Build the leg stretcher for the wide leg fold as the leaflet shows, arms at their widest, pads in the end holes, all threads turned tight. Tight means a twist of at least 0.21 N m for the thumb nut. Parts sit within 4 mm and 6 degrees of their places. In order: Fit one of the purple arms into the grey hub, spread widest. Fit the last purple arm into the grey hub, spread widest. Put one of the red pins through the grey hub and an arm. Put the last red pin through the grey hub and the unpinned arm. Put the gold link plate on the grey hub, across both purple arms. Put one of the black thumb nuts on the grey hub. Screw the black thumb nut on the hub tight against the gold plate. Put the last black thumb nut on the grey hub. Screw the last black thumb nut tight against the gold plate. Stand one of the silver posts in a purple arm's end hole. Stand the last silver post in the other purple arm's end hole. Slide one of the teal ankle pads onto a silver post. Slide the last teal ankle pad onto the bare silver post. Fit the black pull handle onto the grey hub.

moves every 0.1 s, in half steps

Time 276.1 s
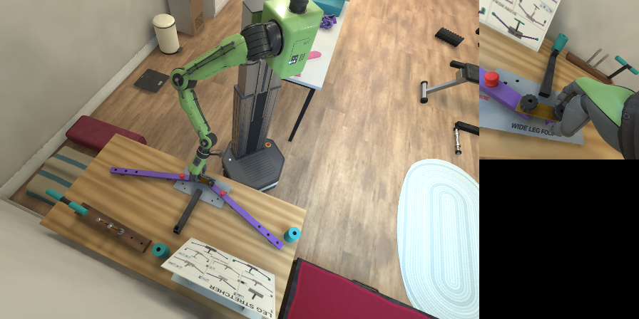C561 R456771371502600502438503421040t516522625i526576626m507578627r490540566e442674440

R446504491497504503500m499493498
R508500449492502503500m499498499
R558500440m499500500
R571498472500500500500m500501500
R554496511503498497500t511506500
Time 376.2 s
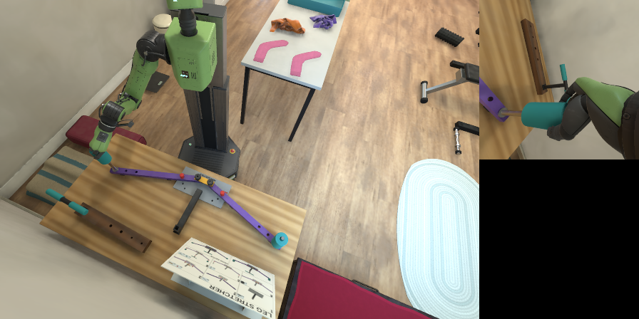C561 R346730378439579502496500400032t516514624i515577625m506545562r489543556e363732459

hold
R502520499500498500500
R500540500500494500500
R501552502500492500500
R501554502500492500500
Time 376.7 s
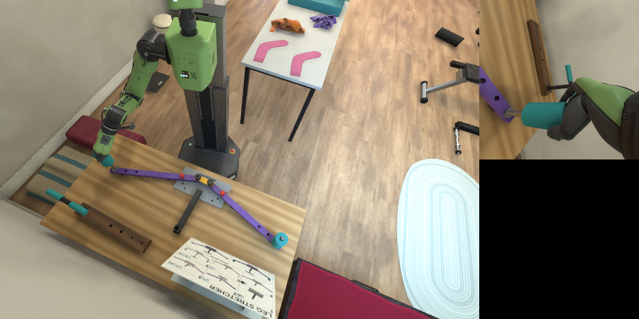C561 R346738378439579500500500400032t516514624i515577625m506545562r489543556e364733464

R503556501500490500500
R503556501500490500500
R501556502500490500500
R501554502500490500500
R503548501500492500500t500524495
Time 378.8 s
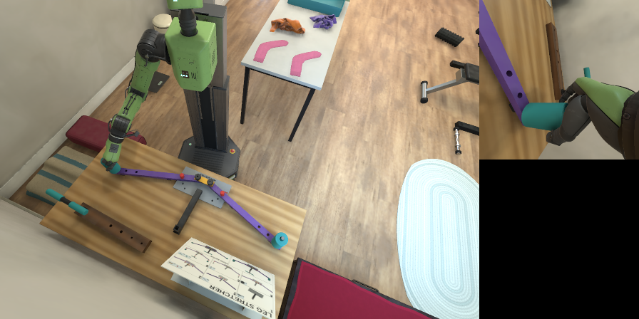C561 R347756378439579493511500401046t514505624i515587626m506544566r490542560e367735475

Rm500500506r501498506
Rm500500506r500499504
R502492499r500500503
R506480500m500500503
R511468501500502500500
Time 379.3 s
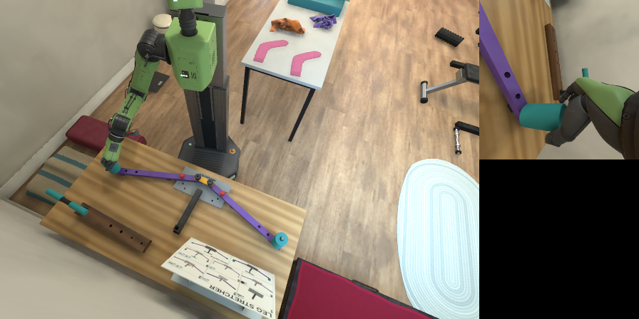C561 R347754378439579493511500401048t515504624i515589626m506544573r490540565e367735475

R511464502500504500500
R511462502
R511460501500502500500
R513462500500502500500
R511466501500502500500
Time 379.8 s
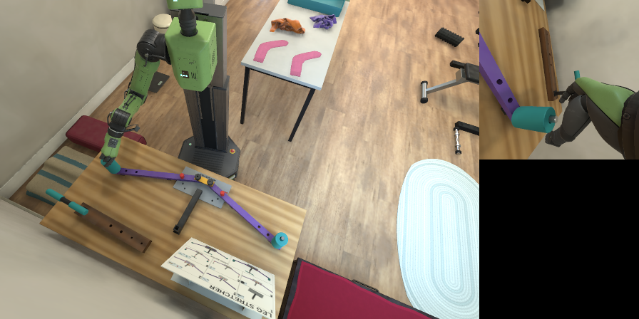C561 R350744378439579495509500400048t515504624i515589626m506544574r490540566e367735470

R506476500500502500500
R503488501
hold
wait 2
Ri500501500m500500501
Rt500497500i501505500m499500512r500499505
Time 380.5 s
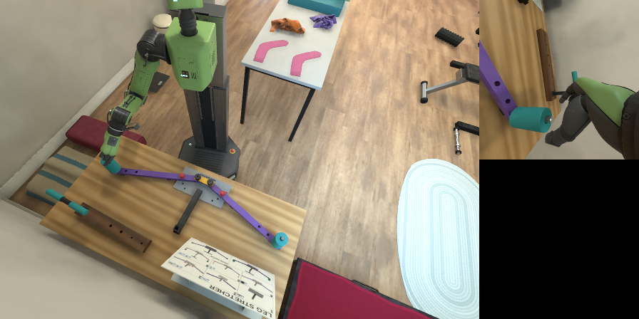C561 R351742379439579495508500400048t515504624i515590626m506544574r490540566e367735469

Rt500491500i503511500m498511533r499502526
Rt500486499i505513499m498541547r497528551
Rt500487499i505508500m499555539r497557550
Ri503506499m500545518r498558529
Rm500525502r500542505
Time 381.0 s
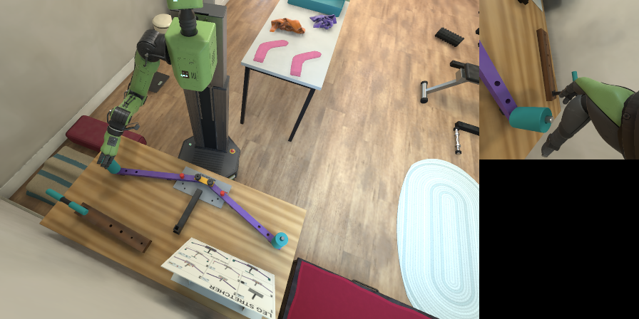C561 R351742379439579495508500400096t515488623i521605625m504597626r487594624e367735469

Rm500513499r501517498
Rr500509498
hold
R502494499e501494497
R502482499e501482497
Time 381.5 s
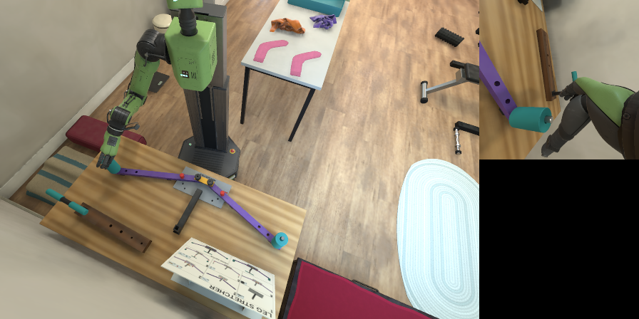C561 R351741378439579495508500400096t515488623i521606624m504606626r487607621e367735468

R500466500e499468498
R500454500e499458496
R500446500e498454494
R500448500e498454494
R498454501e499456498
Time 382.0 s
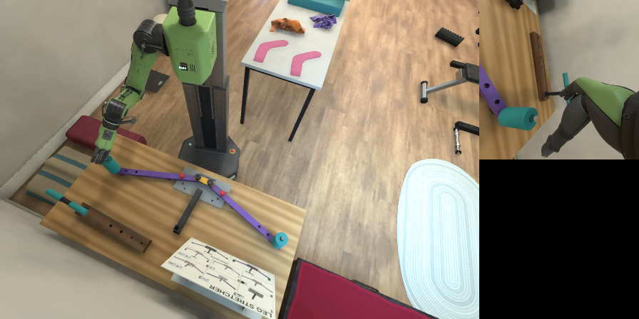C561 R351728378438579495508500400096t515488623i521606624m504606626r487607621e367725467

R498458501e500456500
R500456500e500456500
R500456500e500456500
R500454500e500456500
R500456500e500454500
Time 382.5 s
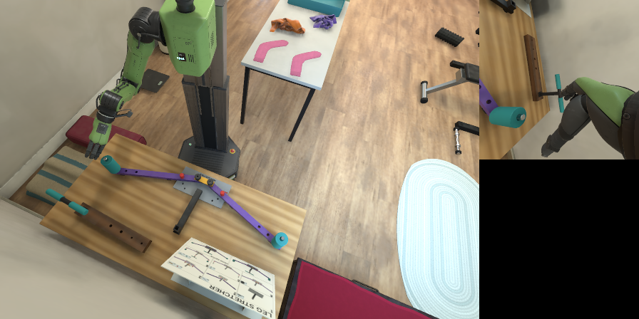C561 R351717378438579495508500400096t515488623i521606624m504606626r487607621e367713467

R500452500e500454500
R500454500e500454500
R500458500e499454503
R500470500e501460508
R500484500e500476506
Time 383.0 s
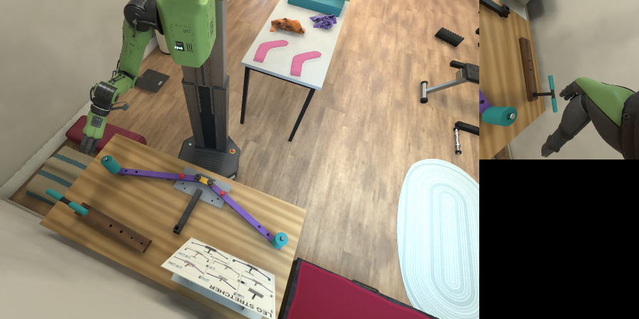C561 R351707378439579495508500400096t515488623i521606624m504606626r487607621e367701468

R500496500
hold
hold
hold
B500500502
B500500512
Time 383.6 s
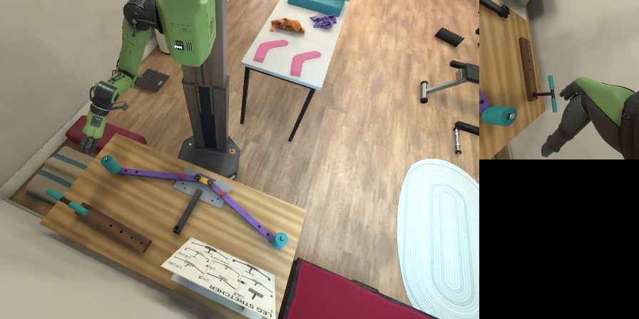C561 R351707378439579495508500400096t515488623i521606624m504606626r487607621e367700468

B500500528
B500500546
R503500497 B500500559
B500500568
B500500570
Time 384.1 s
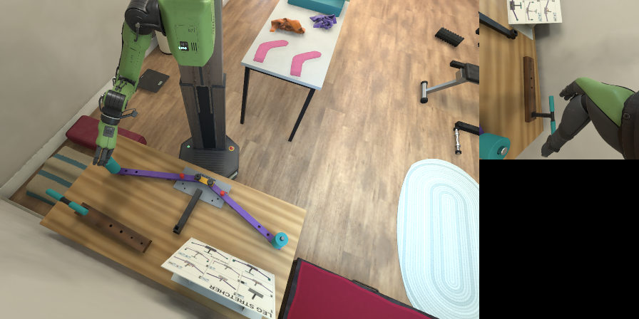C561 R370707363441579485525500403096t515488623i521606624m504606626r487607621e371700454

R502498499500500500500 B500500566
B500500557
B500500544
R499500503 B500500528
hold
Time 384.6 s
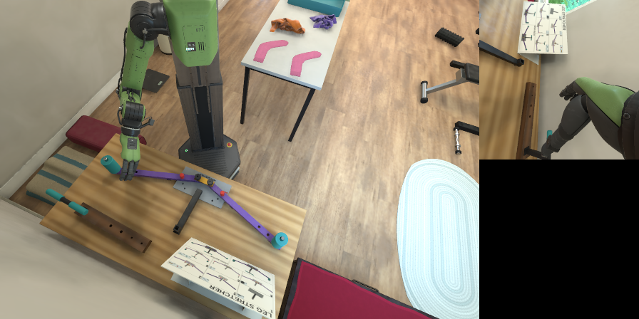C561 R393707350444579475542500409096t515488623i521606624m504606625r487607621e378700439

R497500503
hold
hold
hold
R483504493497506499500t500504502i500499501m500498500r500498500
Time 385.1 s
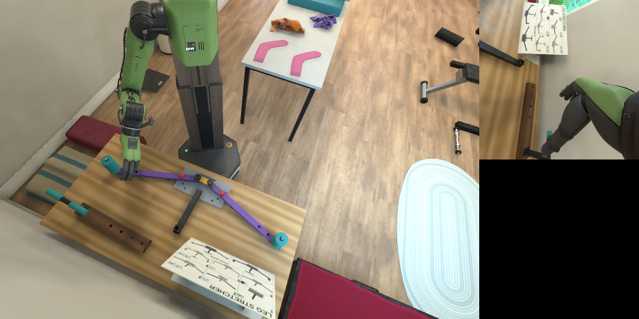C561 R393707350444579474542500409096t515488623i521606624m504606625r487607621e377700440

R462510488492512496500t500515502i500490501m500490500r500489500
R436518479489520493500t500516501i500487501m500488500r500487500
R419522473485526488500t500512500i500487500m500489500r500488500
R406524466482528485500i500488500m500488500r500487500
R404524467482528483500i500488500m500488500r500487500
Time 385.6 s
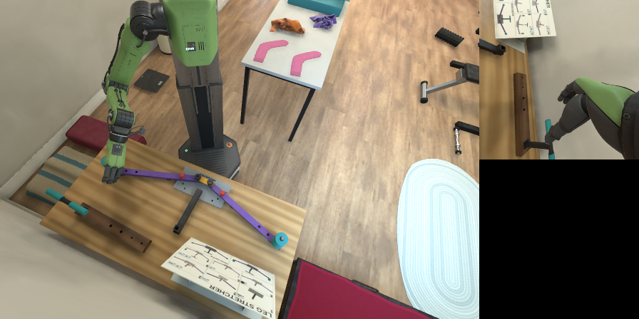C561 R377711344446581476524488404070t515505626i521589625m504592626r487591621e363691441

R402524466480528479500t500501498i500489500m500488500r500488500
R400524466480528477500t500509500i500495500m500495500r500495500
R398524467478528474500t500511500i500497500m500495500r500497500
R396524468477528470500t500508500i500495500
R396526468476528466500t500500499i500499500
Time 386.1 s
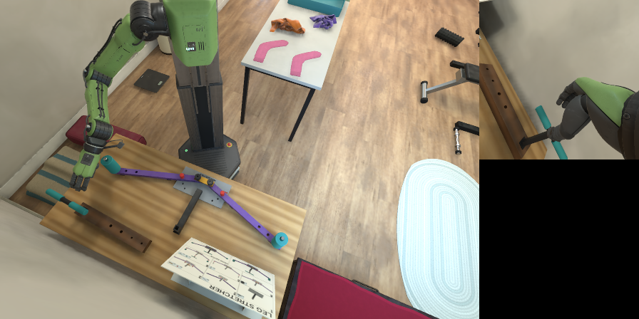C561 R351719335458587473495468405050t515514625i521578625m504580626r487580621e350679442

R399528469475528464500t500503500i500498500m500498500
R408532470475526464500t500501500i500502500m500499500
R421534472478524465500
R443534475483518474500
R462532481490512482500
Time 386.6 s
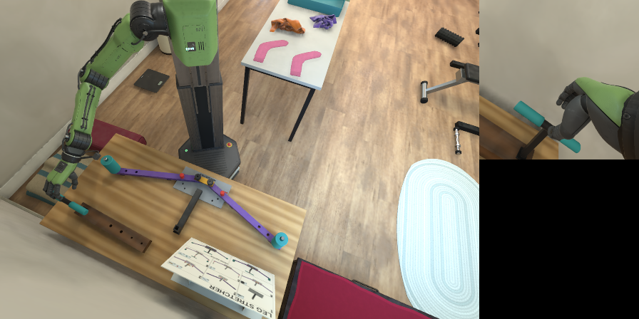C561 R330728327479590463464457417048t515515624i521578625m504578626r487579621e350678438

R480528486
R490522491
R498512494500500500500
R499504496
hold
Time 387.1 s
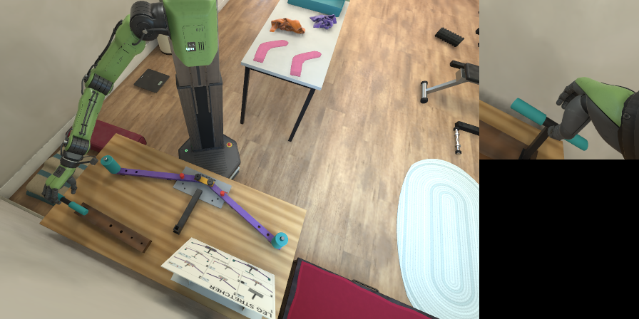C561 R328733325481590461460457419048t515515624i521578625m504578626r487579621e354681435

R500500500
hold
hold
R502512493
R502526489
R502536487502498499500
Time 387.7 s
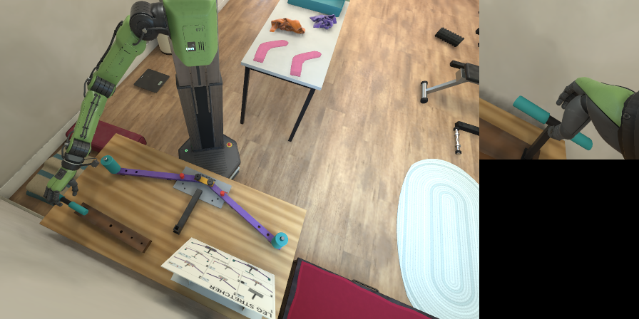C561 R328737323481590462460457419048t515515624i521578625m504578626r487579621e356683433

R497534486
R496530489
R496526493
R497514497
hold
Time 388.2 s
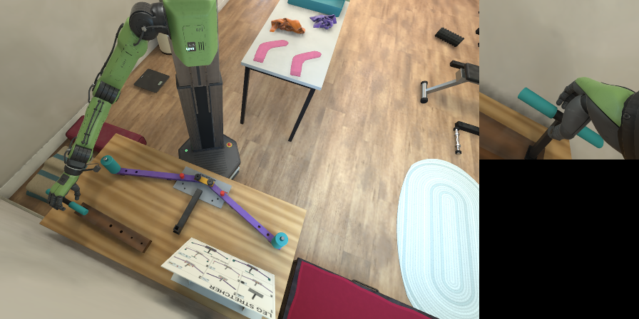C561 R327743321482591462461458418048t515515624i521578625m504578626r487579621e361686427

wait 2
R500500500t500505500i500495500m500495500r500495500
hold
Rt500505500i500495500m500495500r500495500
Rt500504500i500495500m500494500r500495500
Rt500504500i500495500m500494500r500495500
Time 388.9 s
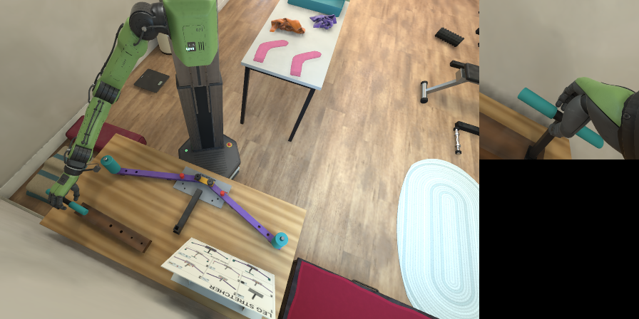C561 R327743321482591462461458418037t515520624i521572625m504572626r487573621e362686427

Rt500504500i500495500m500494500r500495500
Rt499504500i500495500m500494500r500495500
Rt499505500i500495500m500494500r500495500
Rt500505500i500495500m500494500r500495500
Rt500505500i500495500m500494500r500495500
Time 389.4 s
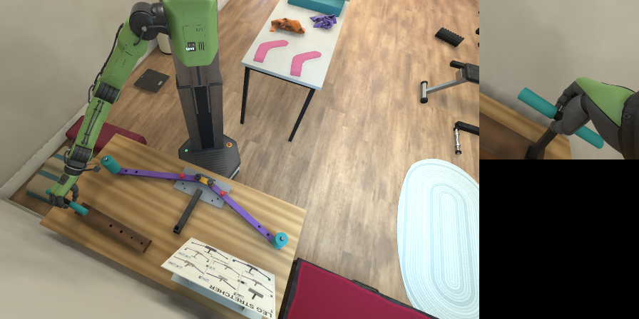C561 R327743321482591462461458418022t515527625i521565625m504562626r487565621e362686427

Rt500505500i500495500m500494500r500495500
Rt500501500m500499500r500495500
Rt501513496i500493497m500496497r500493500
Rt503526490i500487494m500493495
Rt504536484i499482492m500490495r501495498
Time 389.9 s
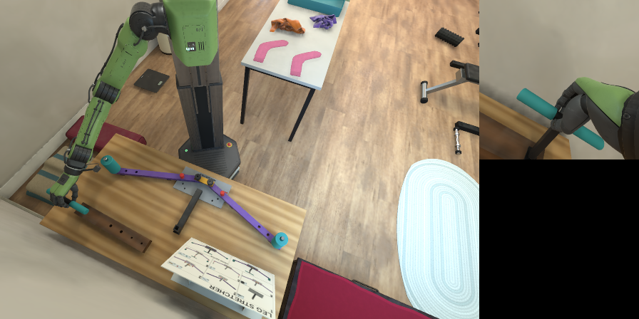C561 R327743321481591462461458418015t515529624i521561625m504559625r487559622e362686427

Rr501493497
R502490499m500490496
R503472501t502532486r500495498
R503456501496500501500t501532486i501482493m501490496
R501450502
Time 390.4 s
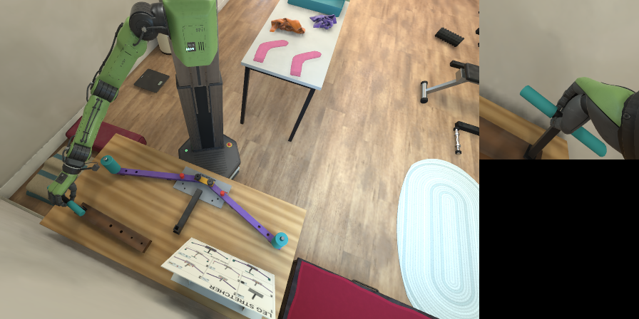C561 R327739321481590461461457419013t517531624i519560624m504558625r487557621e359684429

R490448520500506500500
R474448549504516499500
R459458579509526495500
R449472600509534495500t499533485i500483493
R446486609509542495500
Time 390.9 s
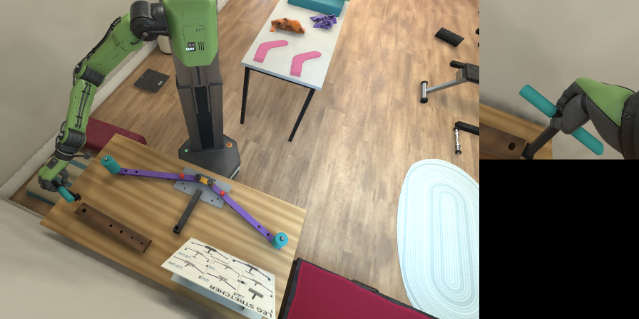C561 R319728336477592469447461425013t517531624i521560624m504559625r487557621e345672441

R449494612507548496500
R454502613504550499500
R456508614501550502500
R459510611499546504500
R464512601498538507500t498533486i499484494r501495498
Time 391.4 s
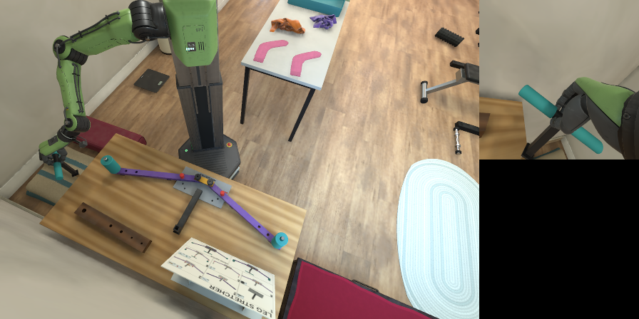C561 R307728362468593481422463450013t517531624i521560624m504559625r487558621e334653448

R473510581501528508500
R482508559502518506500
R489506537501512504500
R496504518
hold
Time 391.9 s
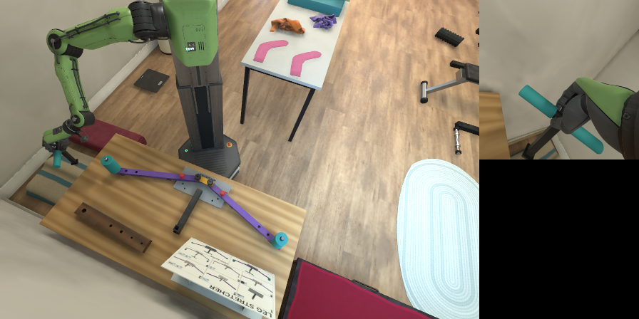C561 R302730378461591486416458465013t517531624i520560625m504559625r487558621e333649450

Rt497533485
hold
R500494500
R500480500e500482500
R502466499e500468500
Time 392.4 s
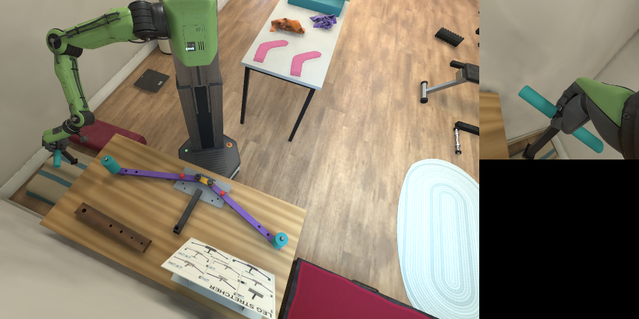C561 R301729378460591486416458466013t516531624i520560625m504559625r487558621e333648450

R503458501e500460500
R503466501e500466500
R503480501
hold
hold
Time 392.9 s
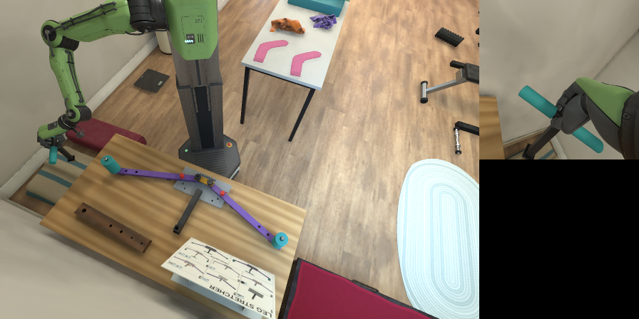C561 R302722379461591487416458466013t516531624i520560625m504559625r487558621e333641450

R500500500
hold
hold
Rt496532485 B500500504
B500500512
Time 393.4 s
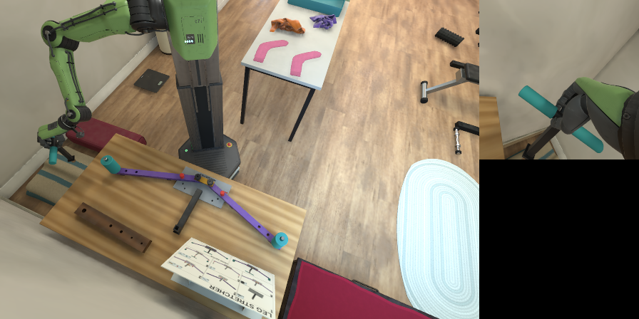C561 R302722378461591487416458465013t516531624i520560625m504559625r487558621e333641450

B500500523
R503498497 B500500532
B500500541
B500500549
R504498499 B500500557
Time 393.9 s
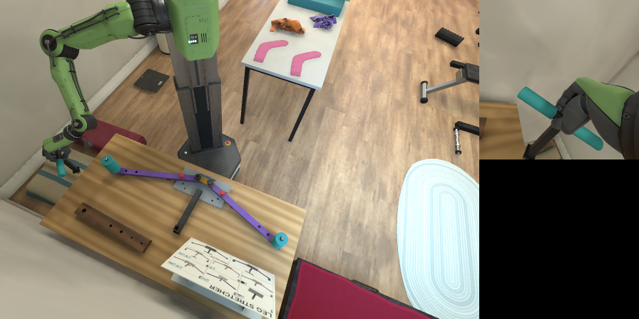C561 R315722360463591482421458455014t515530624i520559625m504559625r487559622e338641436

B500500564
B500500571
R504498499 B500500575
B500500579
B500500582
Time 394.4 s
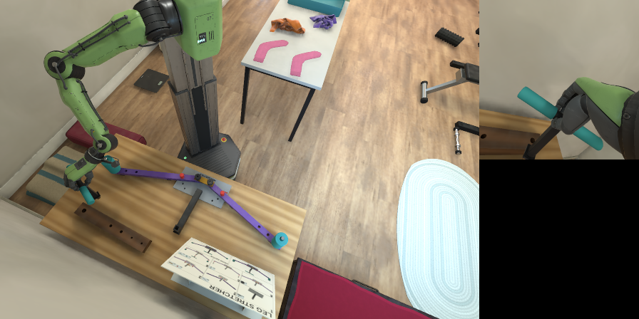C561 R351722329468591473435459437014t515530624i520559625m504559625r487559622e353642408

B500500585
B500500585
Ri500486494r501493497 B500500585
B500500584
R501498502500498500500 B500500581
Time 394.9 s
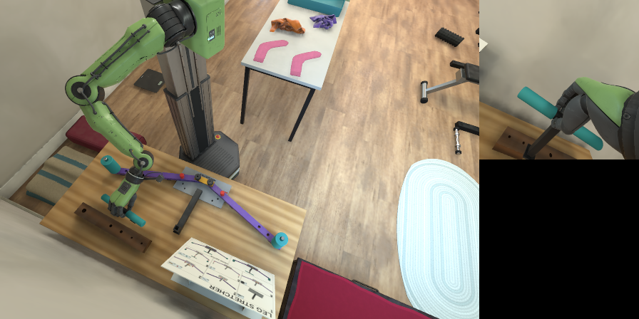C561 R402722306478591465457459420014t515530624i520559624m504559625r487559622e380642382

B500500577
B500500572
B500500567
B500500561
B500500553
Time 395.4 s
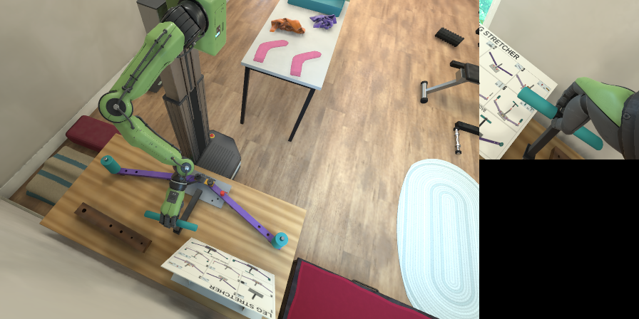C561 R449722299488591460479459411014t515530624i520559624m504559625r487559621e408641366

R499498503 B500500545
B500500536
B500500526
R496500501 B500500517
R496500501500502500500
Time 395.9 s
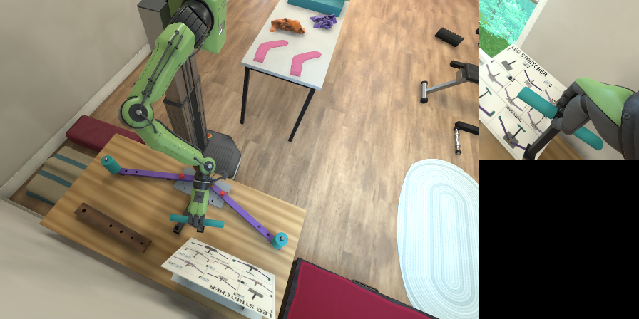C561 R470722300493591459490459410014t515530624i520559624m504559625r487559621e423641362

hold
hold
hold
hold
hold
R501494502
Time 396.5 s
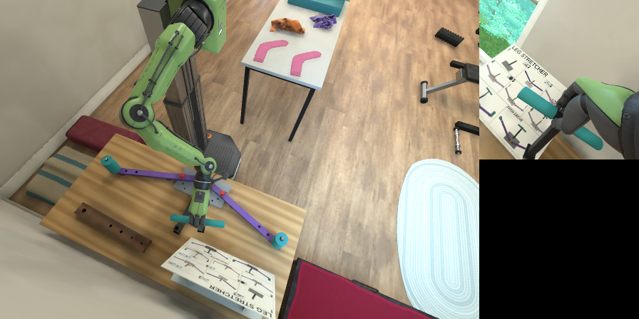C561 R471722300493591459490458410014t515530624i520559624m504559625r487559621e423641362

R501482502e500482500
R501466502e500468500
R499454503e500456500
R499458503e500460500
R501472502e500474500
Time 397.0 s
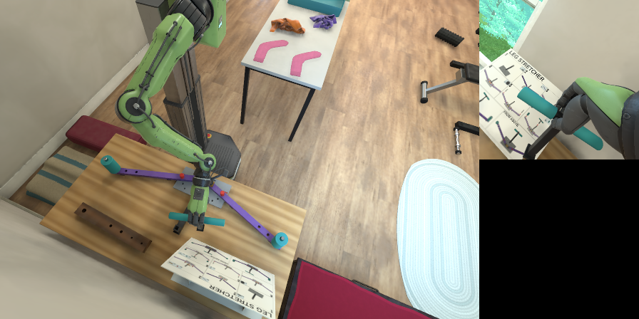C561 R470714300493591459490458410014t515530624i520559624m504559625r487559621e423633362

hold
R500498500
R500500500t498533485i500487495r501492496
hold
hold
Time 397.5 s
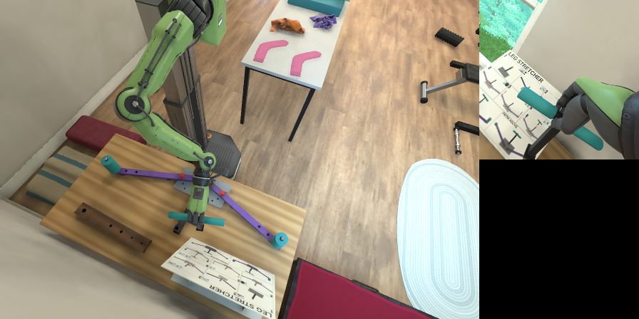C561 R470713299493591459490458410014t515530624i521559624m504559625r488559621e423632362

R478510503500508500500r501493497
R451524504499518498500
R420540506501526497500
R401550508501528497500
R401550508502526499500
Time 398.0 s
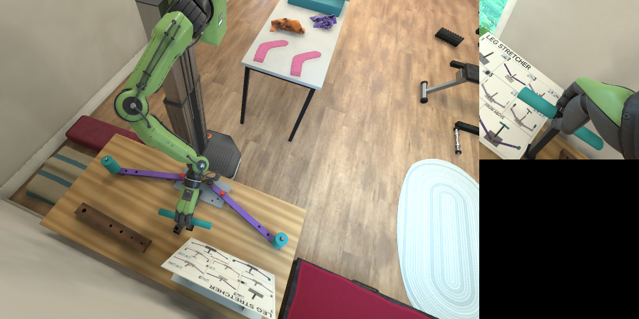C561 R456721300488591461475459412014t515530624i521559624m504559625r488559621e419637365

R414544508503520503500
R437534507503514503500
R460524505503508503500
R480512503
R492504503
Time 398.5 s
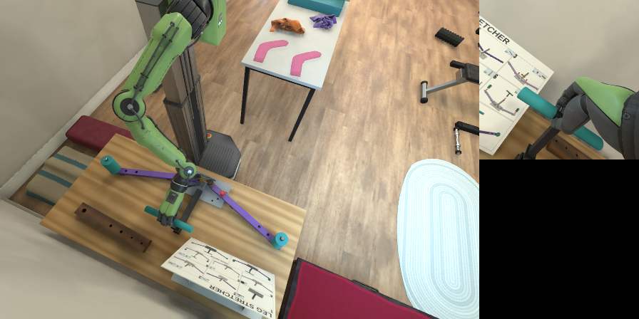C561 R441729301482592465466461415014t515530624i521559624m504559625r488559621e415642370

hold
hold
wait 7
R503498501
R503498501499500498500
hold
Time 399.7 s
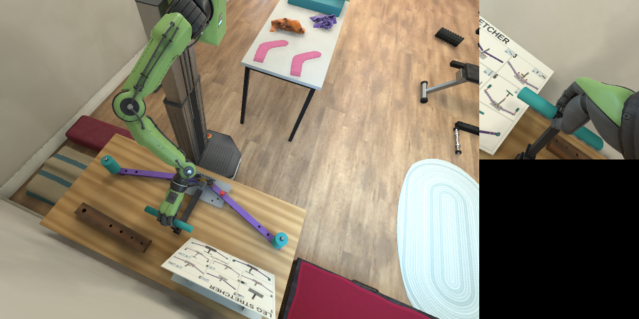C561 R440729301483592465465461415014t515530624i521559624m504559625r488559621e415642370

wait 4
R501502502
R501512502e500514500
R501520502e500522500
R501518502e500522500
hold
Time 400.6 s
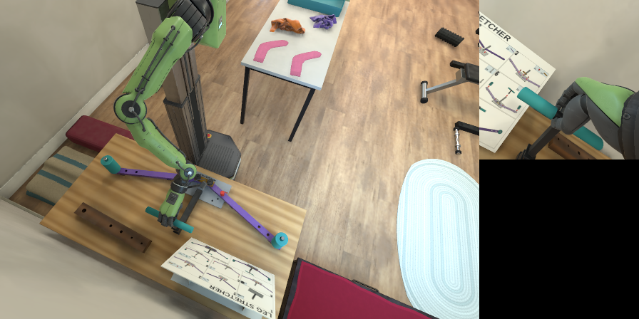C561 R440732302483592465465461415014t515530624i521559624m504559625r488559621e415645370

hold
hold
R501502502
R500514500e500514500
R500524500e499526498
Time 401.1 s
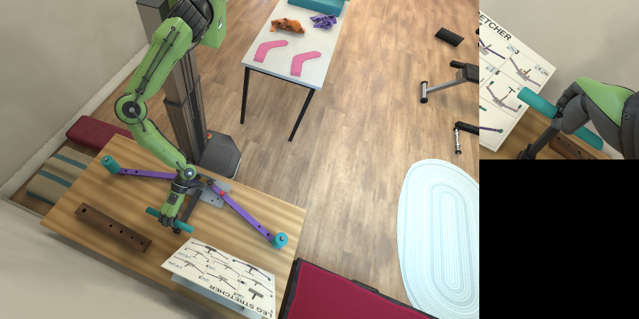C561 R440733302483592465465461415014t515530624i521559624m504559625r488559621e415646370

R501528502e499528498
R503516501
R501504502
hold
hold
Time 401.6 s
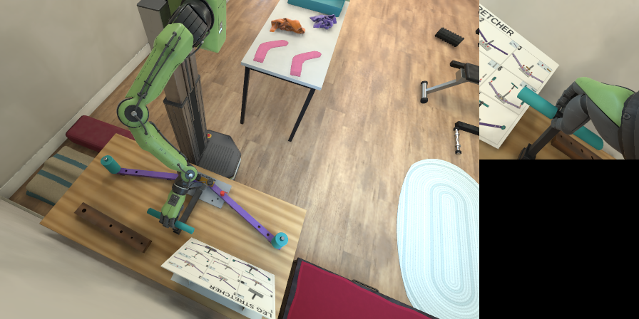C561 R441737302483592465465461415014t515531624i521559624m504559625r488559621e415650370

hold
Rt499529488i500489496m500491496r500494497
Rt499512497i500496499m500496499r500497499
Rt500499500i500501500m500501500r500501500
Rt500498500i500502500m500502500r501502500
Rt499497500i500503500m500503500r500503500
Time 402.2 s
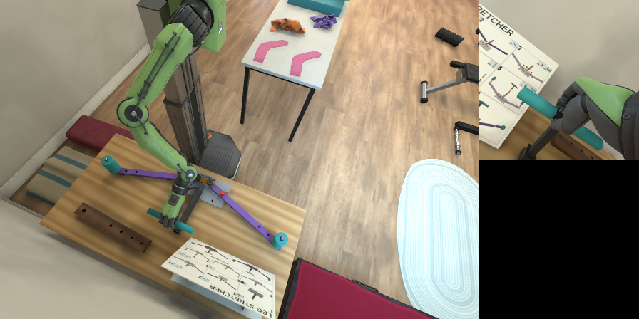C561 R440737302483592465465461415017t516528624i521561625m504561626r488561621e415649370

Rt499497500i500504500m500504500r500504500
Rt500491500i500512501m500511500r500511500
Rt500489500i500515501m500514500r500511500
Ri500511500m500512500r500512500
hold
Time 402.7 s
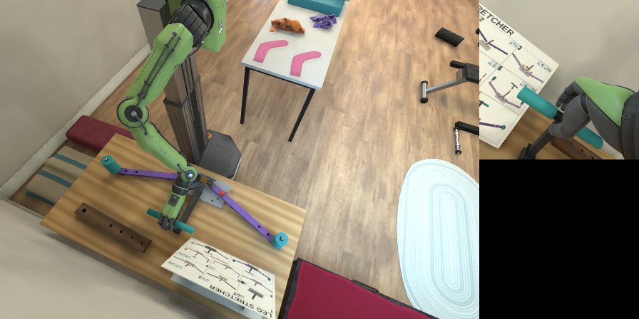C561 R440737302483592465465461415043t515518624i521576626m504575626r488573621e415650370

hold
hold
hold
R501486502496500501500
R501470502491500503500
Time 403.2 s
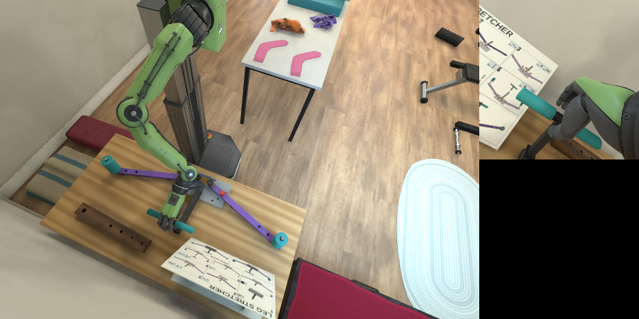C561 R440735302482591464465459415046t515516624i521577625m504577626r488577621e415649369

R503458501487500506500
R503454503485500507500i500501500
R506450523483500506500
R507446552481502506500
R511448583482504504500
